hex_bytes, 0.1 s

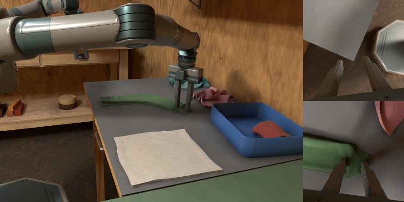R 136 387 970, -1 100 1, 83 2 -56, 37. L -346 263 1309, 20 97 -16, -64 0 -77, 50. Base. Camera 1203, 1 35 94, 100 -3 0

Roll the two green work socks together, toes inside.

7FD80A8068247FD81BB6F8008008008008008009B4800800800
